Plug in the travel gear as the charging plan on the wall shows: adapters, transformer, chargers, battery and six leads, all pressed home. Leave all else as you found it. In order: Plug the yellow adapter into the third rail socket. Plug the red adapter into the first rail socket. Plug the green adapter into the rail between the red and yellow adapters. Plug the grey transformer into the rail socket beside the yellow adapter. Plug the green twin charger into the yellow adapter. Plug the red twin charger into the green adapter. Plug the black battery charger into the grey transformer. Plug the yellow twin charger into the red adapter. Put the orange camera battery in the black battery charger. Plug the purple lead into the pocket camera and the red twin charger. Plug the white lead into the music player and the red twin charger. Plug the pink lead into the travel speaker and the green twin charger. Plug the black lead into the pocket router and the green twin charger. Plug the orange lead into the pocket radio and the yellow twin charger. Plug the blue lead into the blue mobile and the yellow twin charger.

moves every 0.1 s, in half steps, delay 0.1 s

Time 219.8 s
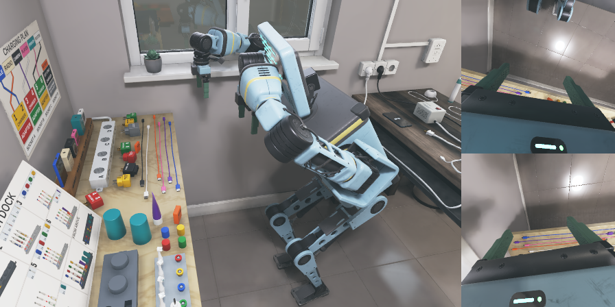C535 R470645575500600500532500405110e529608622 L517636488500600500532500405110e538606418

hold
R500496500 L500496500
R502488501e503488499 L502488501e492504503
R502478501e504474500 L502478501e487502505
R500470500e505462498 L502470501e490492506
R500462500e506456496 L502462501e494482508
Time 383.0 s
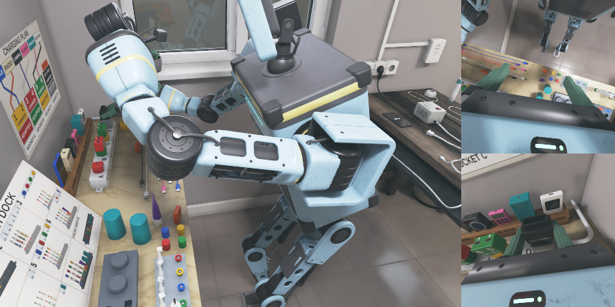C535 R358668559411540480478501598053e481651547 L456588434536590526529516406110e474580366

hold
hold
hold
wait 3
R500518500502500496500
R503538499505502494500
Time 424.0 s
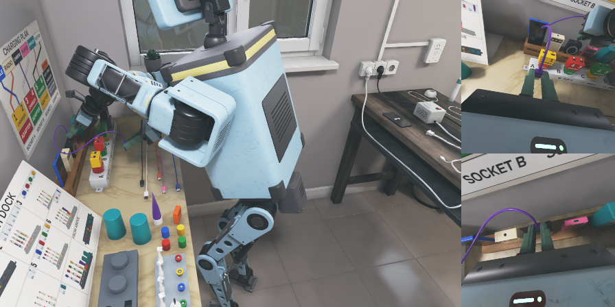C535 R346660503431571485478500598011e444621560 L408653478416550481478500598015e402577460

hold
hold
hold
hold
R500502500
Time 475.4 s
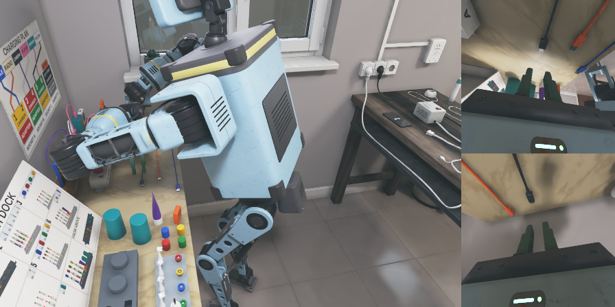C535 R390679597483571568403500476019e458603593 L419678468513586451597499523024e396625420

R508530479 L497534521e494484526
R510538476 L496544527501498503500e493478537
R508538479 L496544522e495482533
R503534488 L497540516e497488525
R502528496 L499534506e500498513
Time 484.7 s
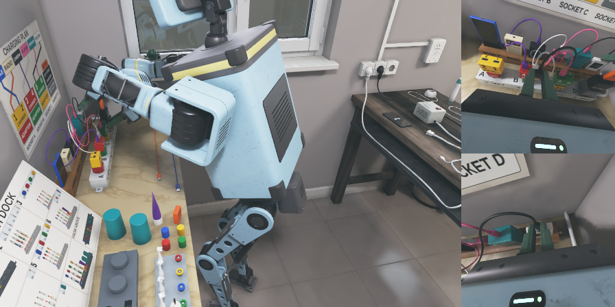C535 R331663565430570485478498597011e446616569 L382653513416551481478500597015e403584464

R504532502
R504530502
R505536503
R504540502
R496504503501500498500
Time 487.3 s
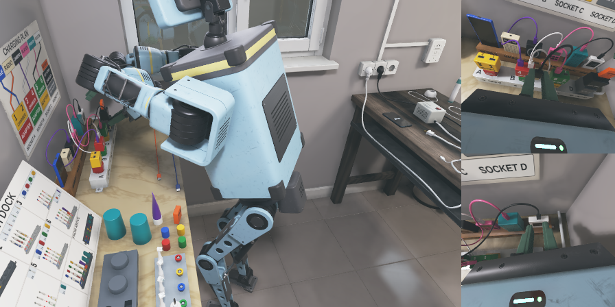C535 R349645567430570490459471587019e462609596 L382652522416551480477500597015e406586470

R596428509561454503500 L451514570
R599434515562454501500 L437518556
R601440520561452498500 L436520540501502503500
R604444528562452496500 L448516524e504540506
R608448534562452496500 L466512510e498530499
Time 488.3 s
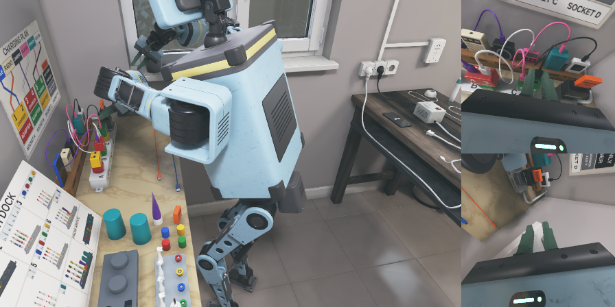C535 R402616582431571511429435473019e506588621 L365657535416550481478500597015e410597476

R606470556561452485500
R605476559560452482500
R600484564557454483500
R596496573553458483500
R588506576545464484500
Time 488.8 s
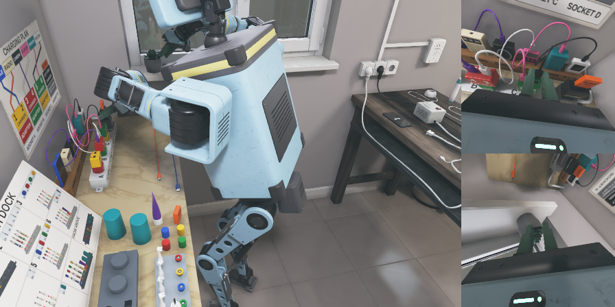C535 R433610600433571523449480416019e537591621 L365657535416550481478500597015e410597476

R575514570535472488500
R560516560522482491500
R541514544512492494500
R525508527e530514488
R510504511e515510496
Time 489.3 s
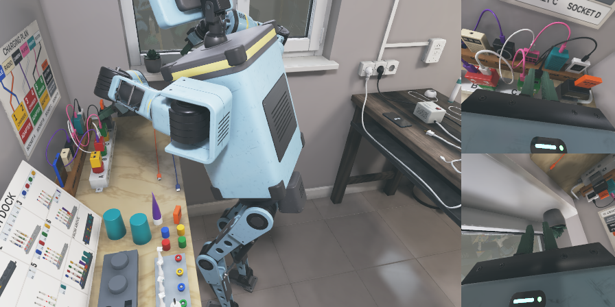C535 R447614614435571527462499408019e556597616 L365657535416550481478500597015e410597476

R503502504500500500500e504504500
Re502500501
hold
hold
hold
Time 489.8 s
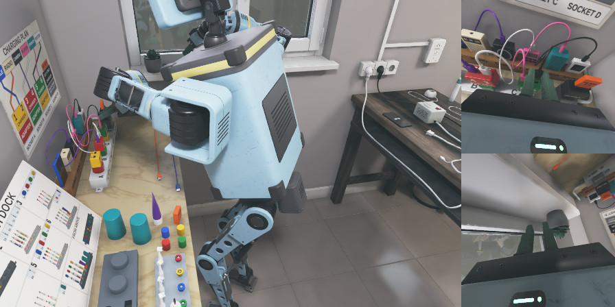C535 R447614615435571527462500408019e556597615 L365657535416550481478500597015e410597476

hold
L502504501500498500500
L504510502502498501500
L503512504502498501500
L501510503502498501500
L502512501
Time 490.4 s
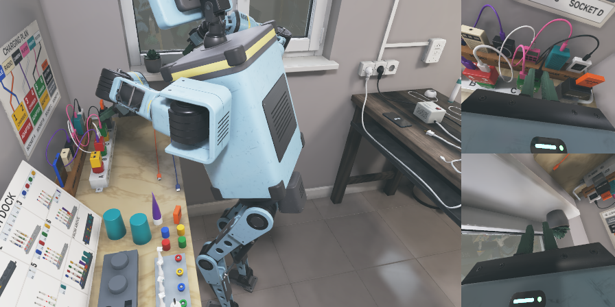C535 R447614615435571527462500408019e556597615 L366659536416550480476499597015e411599477

L502512501
L500512500
L500514500
L500516500
L500516500
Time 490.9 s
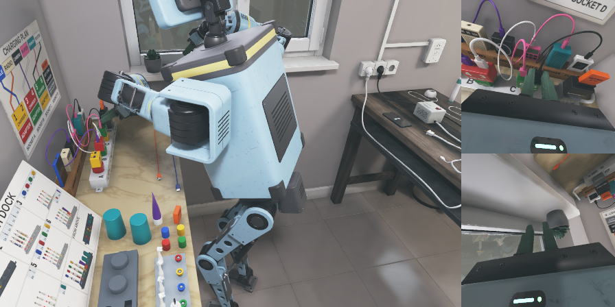C535 R448614615435571527462500408019e556597615 L366661536415549480476498597015e412601478

L501520498
R497500501 L501524498
L501526498
L502530496
L502526496
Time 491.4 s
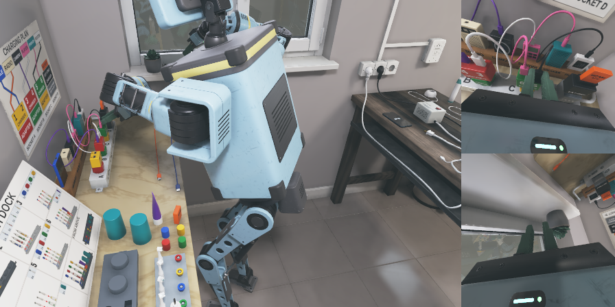C535 R448614615435571527462500408019e556597615 L366663536414547480476498597015e412602479

L497502501500500500500
R497502501 L499502497500500496500
R497500501
hold
hold
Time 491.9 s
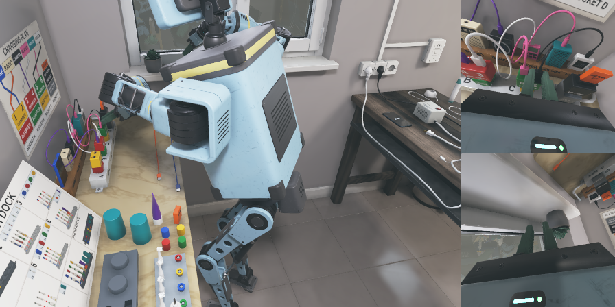C535 R447614615435571527462500408019e556597615 L366663536415548480476498597015e412602478

hold
L499502497499500497510
L500502496500500496504
hold
hold
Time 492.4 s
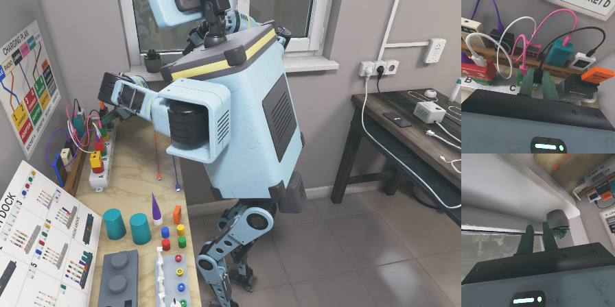C535 R447614615435571527462500408019e556597615 L366663536416550480476499597019e411601478

hold
L504498502
L508494502
L517484502498500499500
L525476503496500498500
L539474501487504489500
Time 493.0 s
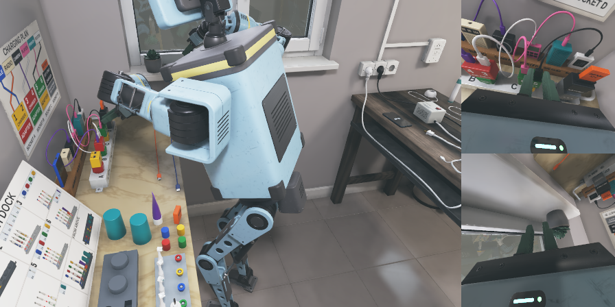C535 R447614615435571527462500408019e556597615 L369660536416550480476500597019e412599478

L551476496475508479500
L562484488461516466500
L568494479450524451500
L573502473444530442500
L577506470440534436500
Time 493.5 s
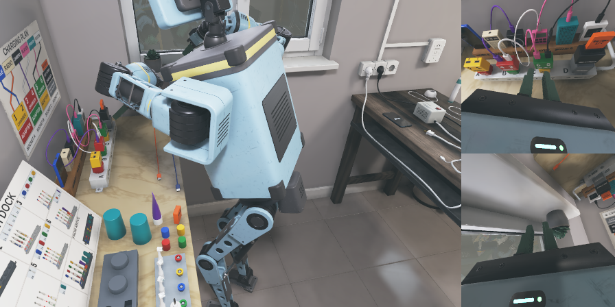C535 R447614615435571527462500408019e556597615 L386656532433569471502540592019e411592477

L579510469444540431500
L579510469451544427500
L579510469456546425500
L581510470462548422500e495500493
L583510471471550422500e492500489
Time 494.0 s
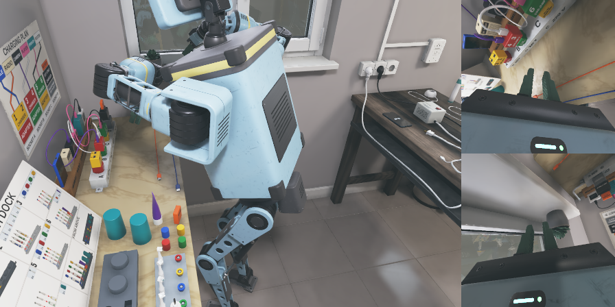C535 R447614615435571527462500408019e556597615 L408659525472586457568549554019e409593475

L583508471478550421500e491500487
L578508471486544429500e489514486
L570508474491536440500e490518489
L556508480494526457500e494510490
L538506485499514475500e495502496
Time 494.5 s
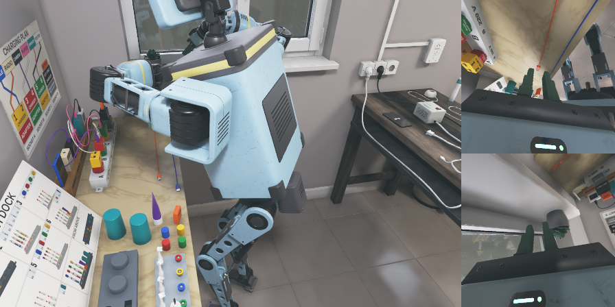C535 R447614615435571527462500408019e556597615 L427661518506587451598503517019e407595472

L521502493499506488500e499496497
L509502495
hold
hold
hold
B498502502
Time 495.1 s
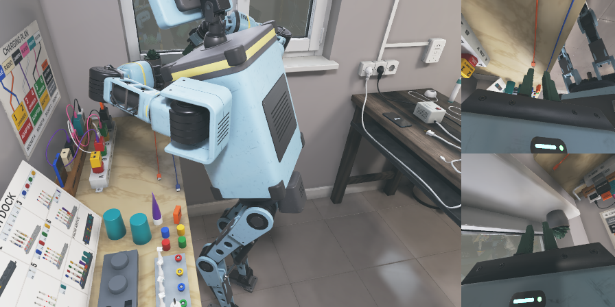C535 R447614615435571527462500408019e556597615 L430661517509586450599498515019e407594472

B494509506
B489517511
B485524515
B482529518
L501500498 B481530519
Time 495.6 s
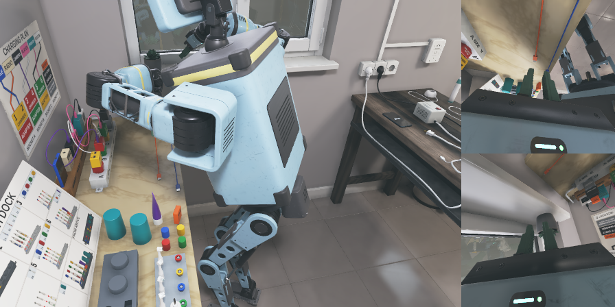C535 R443614601434571524466500406019e552597606 L430661502511586451598498519019e409595456

B481528518
B485523515
B490516511
B495507505
hold
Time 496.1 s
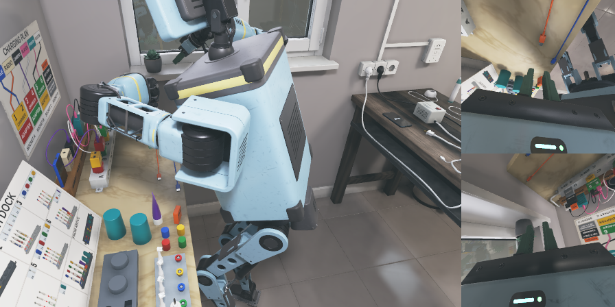C535 R440614584433571521470500405019e548597595 L432661485514587452597498524019e413595439

hold
hold
hold
hold
hold
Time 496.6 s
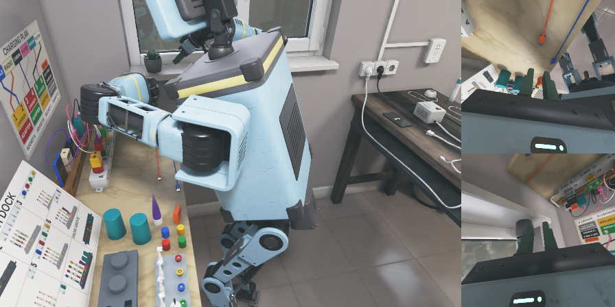C535 R440614585433571521470500405019e549597596 L432661486513586451597498524019e413595439

hold
R495512496498510499500 L502510496
R487528489497522496500 L503522490
R477550487498538495500 L502538481
R468570489499554493500 L504552478501500503505
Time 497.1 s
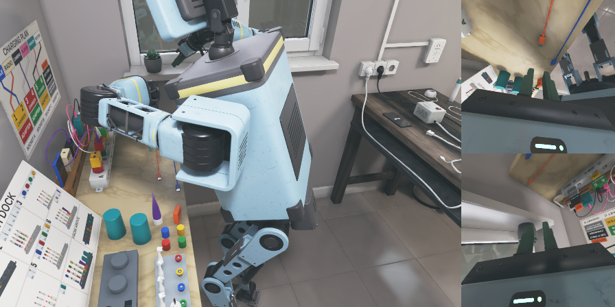C535 R438620584438573530455499410019e541595598 L433665484513586451597498524019e412597438

R458588495499568493500 L505558476
R453596506500578496500 L504556478
R447600517504578500500e342510495 L503544484
R445602527507574503500 L503530490499500502500
R443602535507560503500 L502516496
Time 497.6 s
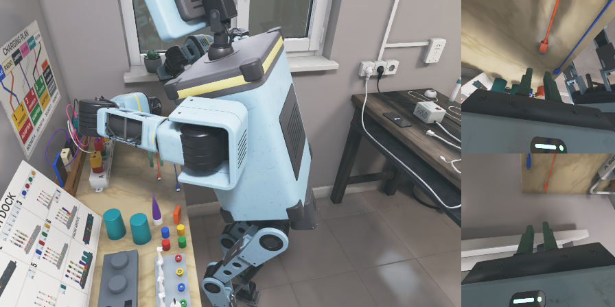C535 R424646586471573562409500458019e502597598 L434678479512586451597500524024e411604436

R442602541505542503500 L501504498
R441598549504524502500 L500500500
R439592557502510501500
R444580560
R453566555
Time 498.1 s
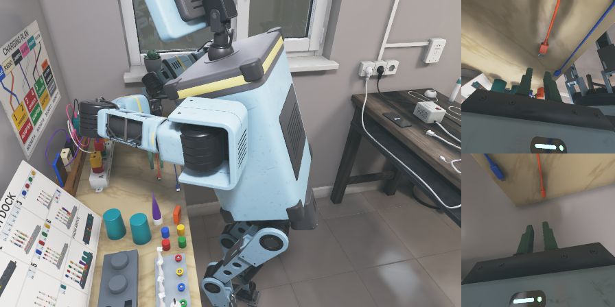C535 R408671599485570569402501478019e484608591 L434679479512586451597500524024e411604436

R466546543
R477530529
R488514516
R497504507499500502500
hold
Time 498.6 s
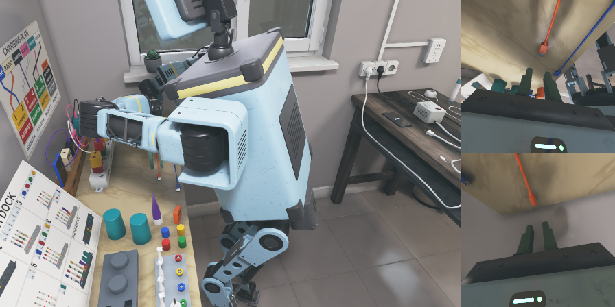C535 R403679606485571569402500478019e480611588 L434679479512586451597500524024e411604436

hold
R500508496 L500508504
R503518490 L499518511
R503530484 L498530519
R502536481 L496538522
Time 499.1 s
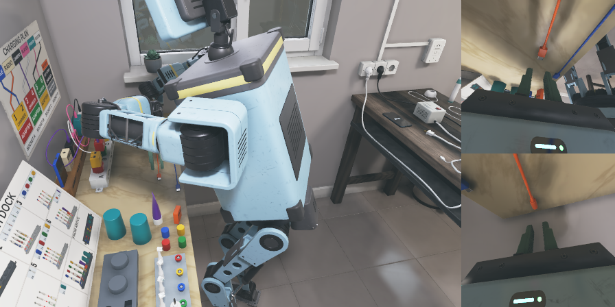C535 R403682604484571569402500478019e480613588 L433683481512586451597500524024e413606438

R503540484 L498540519
R502534492500502500500 L499534511
R501528498 L499528502502502501500
R499522502 L501522498
R501516503 L501516498
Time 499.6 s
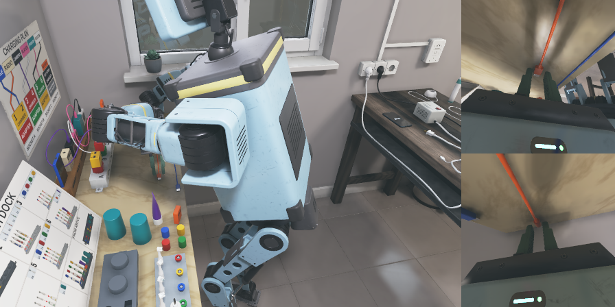C535 R403691602485571569402500479019e478617585 L433691484511587451597500523024e416612441

R501510503 L501512498
R500504500
hold
R500502500
hold
R500502500500500500481 L500504500500500500476
hold
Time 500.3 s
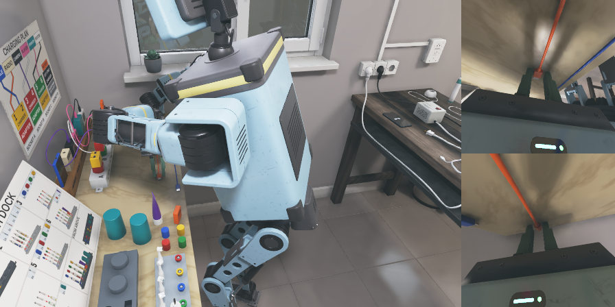C535 R404692602485570569402500479019e478618585 L433692484512587452597500523022e416613441

hold
hold
hold
R501492498 L496496498
R502480492 L496484498
R502460486 L497466501
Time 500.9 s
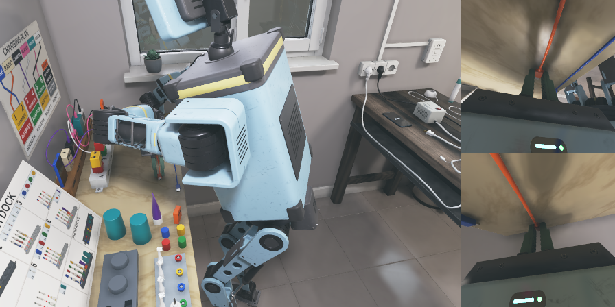C535 R404690602485570569402500479010e478617586 L433691483511587452597500523015e415612441

R503444479e506468510 L500450504
R504428473e506460512 L501438507
R506422470498500499500 L498430508
R505422462496502503500 L498428508498498499500
R501424456493506510500 L496430505499496502500
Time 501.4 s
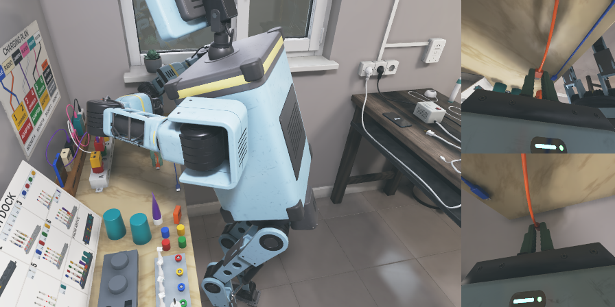C535 R405673595484571569402499478010e480608589 L433676485511587452597500523015e414602440

R496434440486512520500 L494438499500492513500
R488446423478518532500 L490448493501486525500
R480458404468524544500 L485462484503476539500
R475466390458530551500 L478474476506468552500
R472472382452534553500 L475482473511462561500e503436493
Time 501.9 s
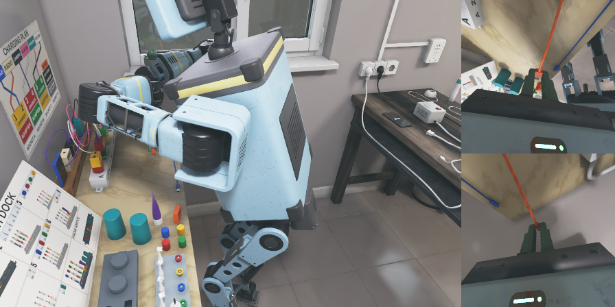C535 R402658574472578556405468498010e480606589 L430662483498589454590522537015e412589437

R472474384449536551500 L475486470513460564500e507440495
R472474382446536547500 L474486467519460567500
R472472382442538543500 L474488467526460566500
R472474380439538539500 L475488468531460564500
R472472380437536534500 L475486468534462563500
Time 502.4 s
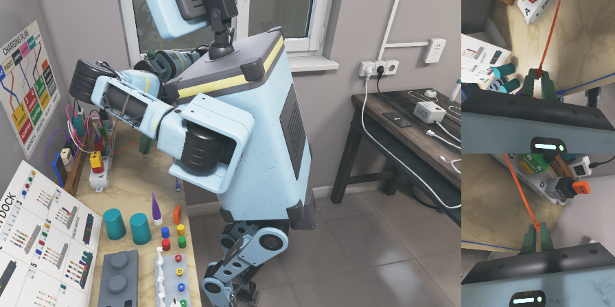C535 R395650542451583526434445551010e474613584 L423658474460583461544555571015e414575436

R473474381435536529500e470534470 L475486470539464561500
R474472379431536527500 L475486470545466559500
R474474379434532521500 L475486468548470557500
R472474382439528515500 L478488467552474554500
R465484394451522510500 L480490468546478547500e508494511
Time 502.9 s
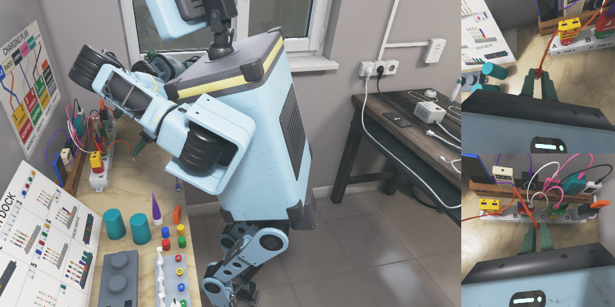C535 R388643509435576495467479592010e465624572 L416655466428564474492530595015e417569437

R454496411463516507500 L483490472538484536500e505498507
R442510432479508503500 L486494478526490524500e501500503
R430520451492502503500 L491498482514494511500
R421534466 L495500491506498505500
R413534478 L497498496
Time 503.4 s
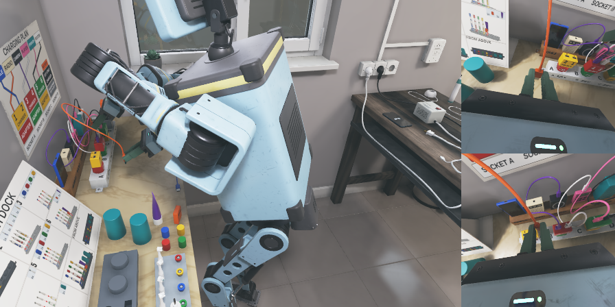C535 R374645489431571483477501597010e455629556 L413653460416550481478500597015e417569438

R417540484
R422538487
R435534488
R449528491
R467520495500500500500
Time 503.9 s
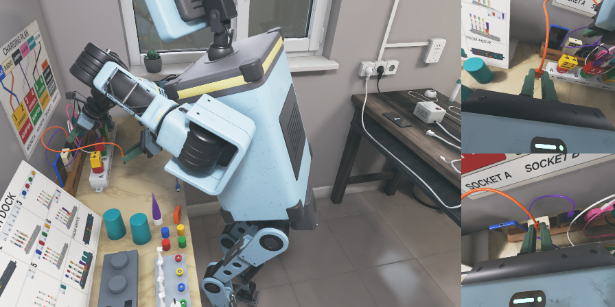C535 R353654484431571484477500597010e448629543 L413653459416550481478500598015e417569438

R479512499
hold
R497502501
hold
hold
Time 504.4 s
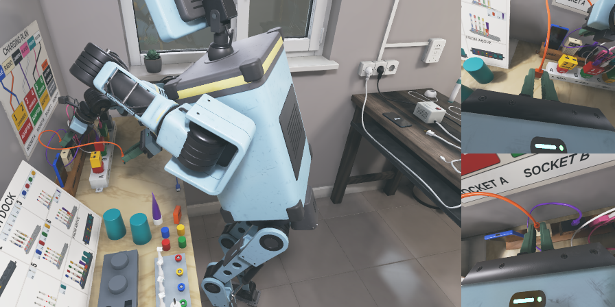C535 R349656483431571484477500597010e447628540 L413653459416550481478500598015e417569438

hold
hold
hold
hold
R500504500501502503500
